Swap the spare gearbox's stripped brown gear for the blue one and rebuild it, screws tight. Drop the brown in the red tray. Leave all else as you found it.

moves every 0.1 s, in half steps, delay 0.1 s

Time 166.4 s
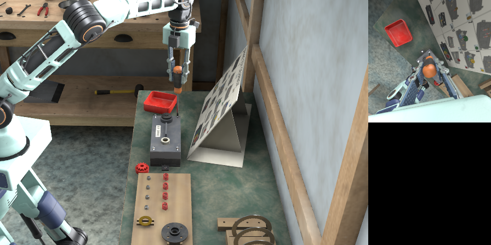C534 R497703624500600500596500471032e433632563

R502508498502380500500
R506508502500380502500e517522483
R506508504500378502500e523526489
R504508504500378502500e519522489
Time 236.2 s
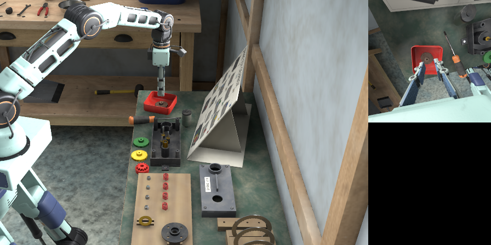C534 R480738664500600500499500400030e423645601

R500494380500522502500
R498500372500524502500
R498500372498524502500
R498498370498526500500
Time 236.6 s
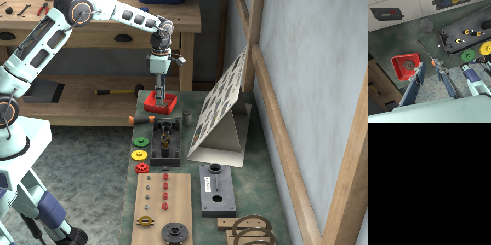C534 R480736640500600501484501401030e420629587

R500498370498526500500
R498500372498524502500
R498500376498524502500
R498500374500524500500
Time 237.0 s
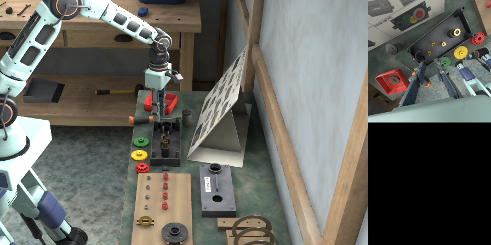C534 R480736612500600500465500406030e416619574

R498498372500524500500
R498500370498524502500
R500500374498524502500
R498500374498524500500
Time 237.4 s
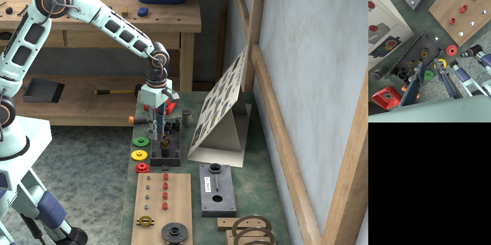C534 R481736584500600501449501414030e412614563

R498500372498526500500
R498500372498526500500
R500500374500524500500
R500500374500524500500
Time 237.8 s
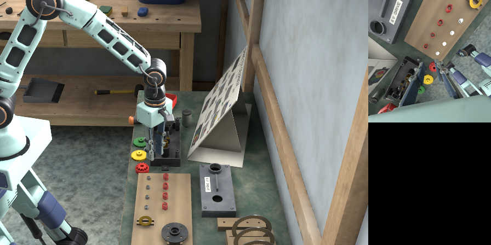C534 R481736556500600500433500425030e411612554

R500500372498524500500
R500500372498524500500
R498500374498524500500
R500500372500526500500
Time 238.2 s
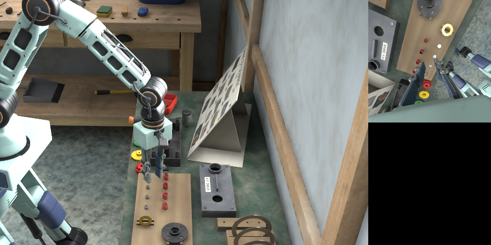C534 R481736528500600500421500439030e413613545

R500500374500524500500
R500500372498524500500
R500500374498524500500
R500500372498524500500
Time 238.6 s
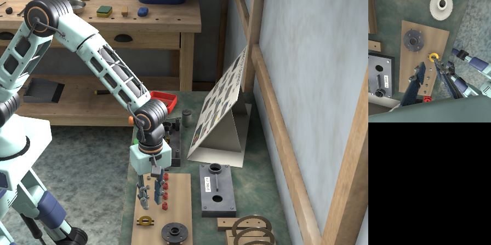C534 R482736500500600501411500454030e418617534

R498502372500526500500
R498502372500526500500
R500500372498524498500
R500500374498524498500
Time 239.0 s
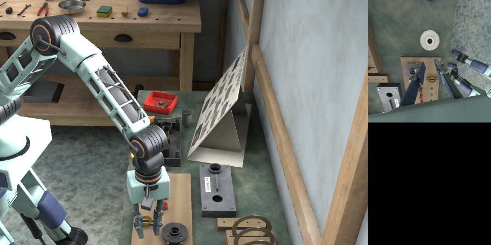C534 R482736472499600501404499472030e423625522

R500500372498524500500
R500502372498524500500
R500504376498524498500
R499510390498522498500
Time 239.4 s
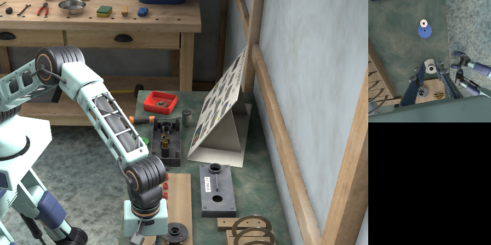C534 R482736444499600501401499490030e428638506

R499520408498516498500
R501540440498510498500
R502554468498506498500
R503548490
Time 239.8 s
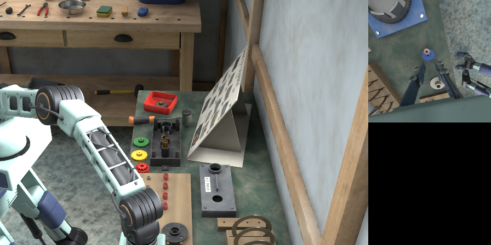C534 R482741424499600501400499503030e429655492

R502532498
R500514500
R500504500
hold
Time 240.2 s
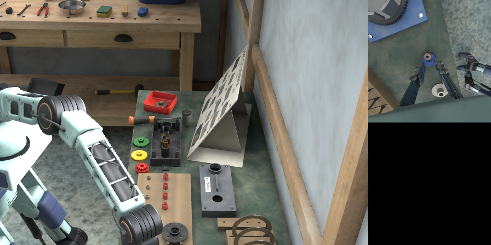C534 R482748423500600500400500504030e430659490

hold
hold
R500508500
R500516500
R500526500
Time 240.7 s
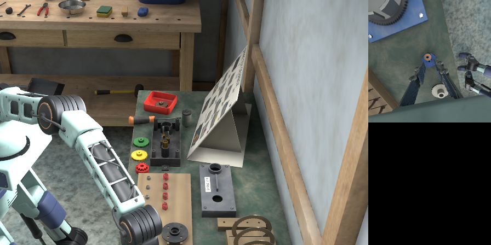C534 R483749423500600500400500504030e430659490

R502528500
R500526500
R500516500
R500506502
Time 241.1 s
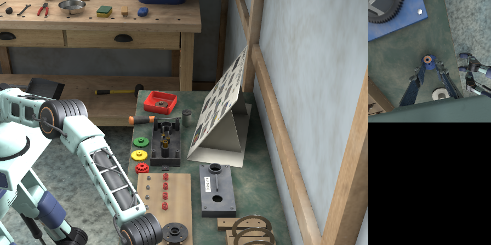C534 R483755423500600500400500504030e430662490

hold
hold
R500500500500500500470
hold
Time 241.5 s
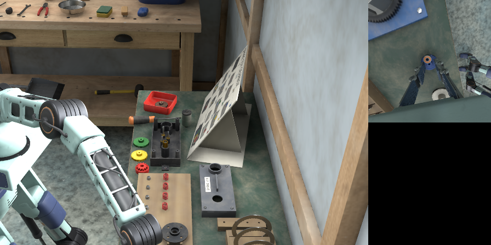C534 R483755423500600500400500504030e431662490

hold
hold
hold
hold
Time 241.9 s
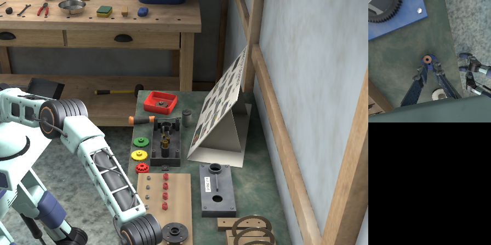C534 R483755423500600500400500504016e431662490

hold
hold
R500498510
R501496522
R504494532
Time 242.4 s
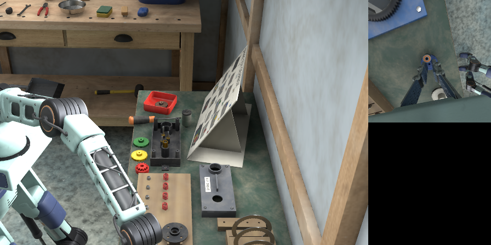C534 R483755424500600500400500504015e431661490

R504488534
R501464522
R501442516500498500500
R499448530502492500500
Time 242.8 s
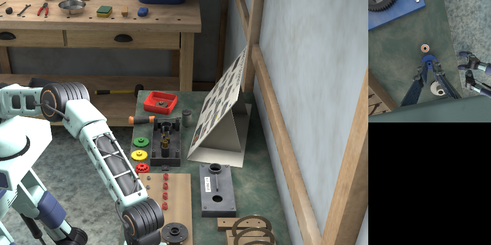C534 R483749430500600499400500504015e431653495

R501466554502486502500
R504480586500478502500
R503486610500472502500
R502490622500470500500
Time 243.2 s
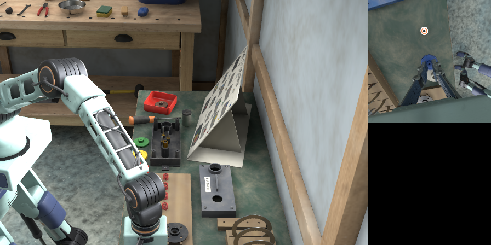C534 R483743444500600500400500491015e429642504

R502492622502470500500
R502492622502468502500
R504492622502468502500
R504492620500468502500
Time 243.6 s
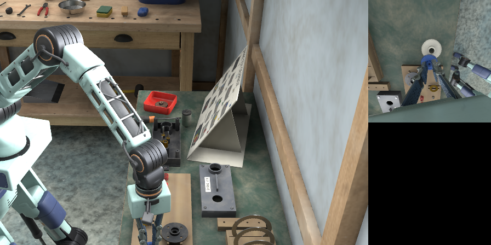C534 R483741471501600499406500467015e425628519

R504492622502468502500
R502490624502468502500
R502490622502470500500
R504492622502470500500
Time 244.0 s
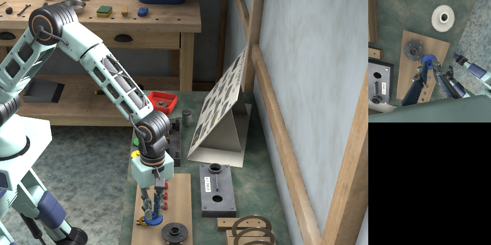C534 R484739498500600500416500446015e420620531

R504492620500468502500
R504492622500468502500
R502492622502470500500
R504492622502468500500
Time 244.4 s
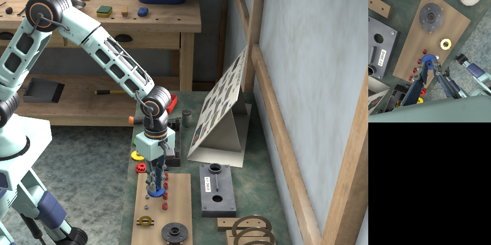C534 R484737525500600499431500428015e416615541

R504492622502468500500
R504492622500468502500
R504492624500468500500
R504492620502470500500
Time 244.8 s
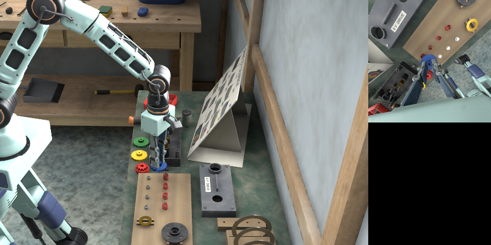C534 R484735552500600499451499413015e413613550

R504492620502470500500
R504492622502468500500
R504492622500468500500
R504492620500468500500
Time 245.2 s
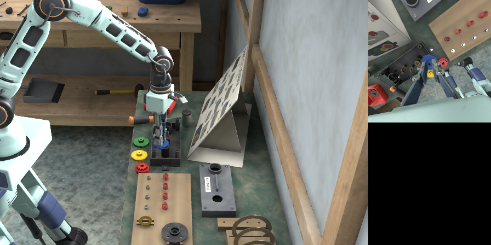C534 R484734578500600500472500404015e414614558

R504494620502468500500
R504494612502472500500
R505498596502476500500
R504510572502482500500
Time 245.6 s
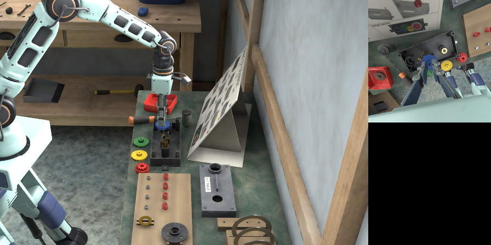C534 R484732603500600500494500400015e417618567

R502524544502488500500
R499528520
R498524506
R500516500
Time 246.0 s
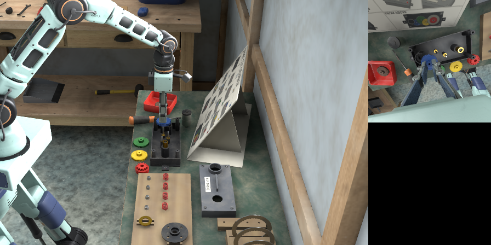C534 R484737612499600500502500400015e420622572

hold
hold
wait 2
R500502500
R498504502
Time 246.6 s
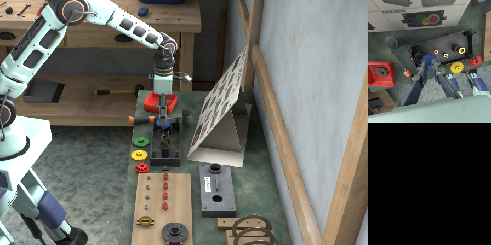C534 R484738612500600501502501400015e421623572

R498508502
R498510500
R500512500
R500512500
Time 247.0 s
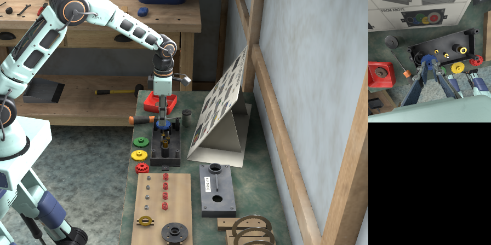C534 R484740612500600501502501400015e421623572

R500512500
R500512500
R500512500
R500510500
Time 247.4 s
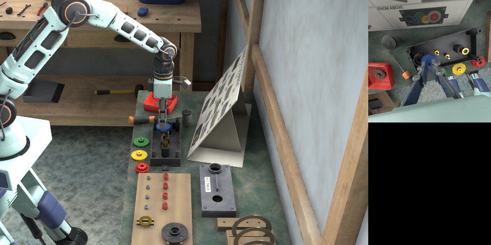C534 R484743612500600500502500400015e422624573

R500510500
R500510500
R498512500
R498512500
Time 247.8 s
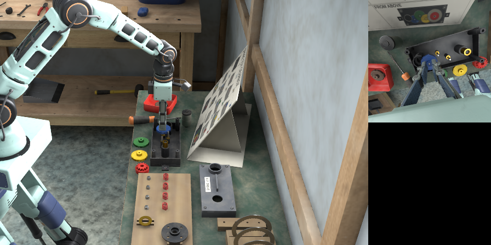C534 R484745612500600501502501400015e423625573

R500512500
R502512500
R502510500
R500510500
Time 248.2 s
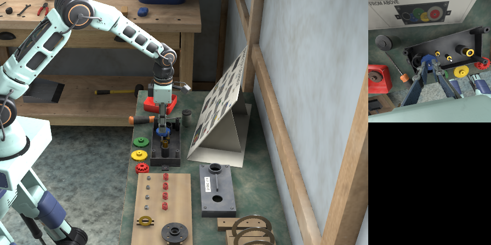C534 R484748612500600500502500400015e424626574

R500510498
R500512500
R500512500
R500510500
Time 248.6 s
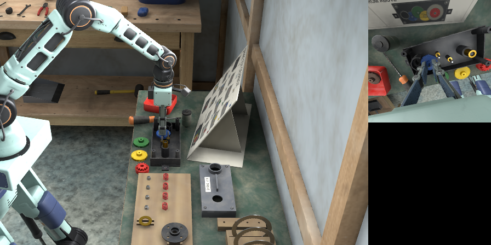C534 R484750612500600500502500400015e425627574

R500500500
hold
hold
hold
hold
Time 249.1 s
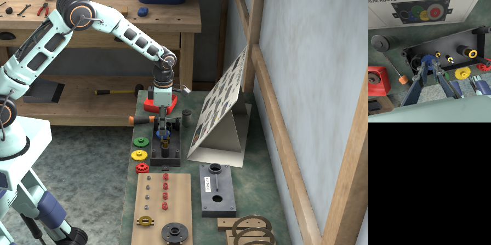C534 R484750612500600501502501400015e425627574

hold
R500500500500500500514
hold
hold
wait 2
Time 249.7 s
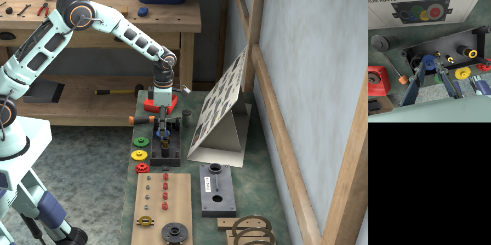C534 R484750612500600501502501400030e425627574

hold
R500488500
R500472500
R500448502
R504434504498500500520
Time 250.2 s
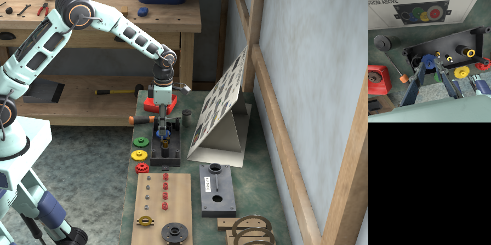C534 R484747612500600501502501400030e424626574

R515438515
R529452529
R548474548
R563492563500498500500
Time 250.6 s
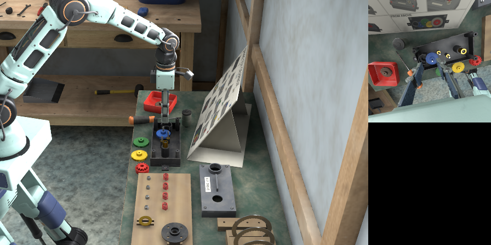C534 R487734615500600500502500400049e421624574

R568502569
R561504563
R549508550
R536514534
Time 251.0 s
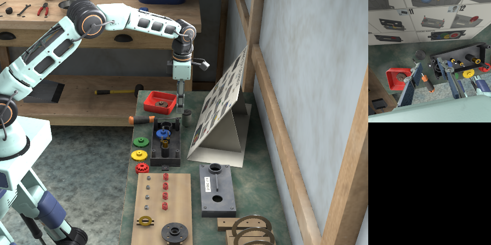C534 R501733629499600499503499400050e431638583

R519516517
R506516506
hold
R500504500
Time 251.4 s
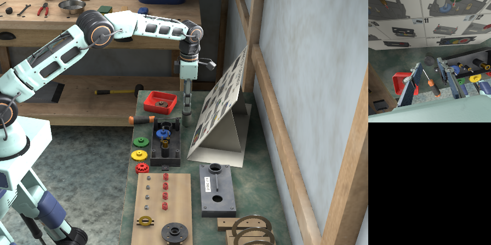C534 R505737634500600500503500400050e435646586

hold
hold
hold
R500510500
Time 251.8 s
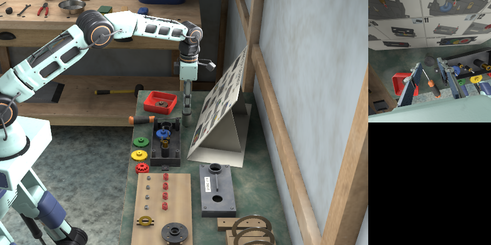C534 R505737634500600500503500400050e435646586

R500522500
R502532500
R502534500
R500530500
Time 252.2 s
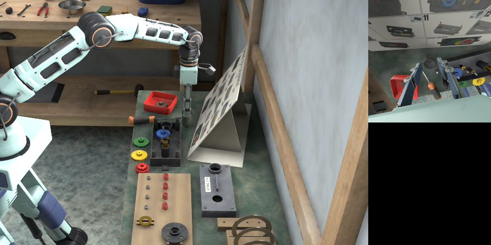C534 R505742634500600500503500400050e435648587

R500522500
R500510500
hold
R500500500
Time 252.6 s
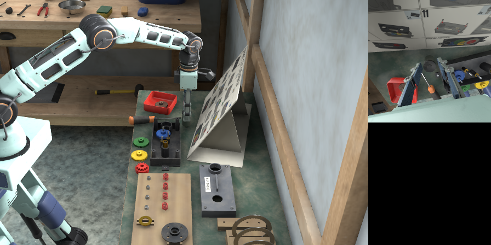C534 R505746634500600500503500400050e436649587

R500500500500500500460
R500500500500500500460
R500500500500500500460
R500500500500500500462
hold
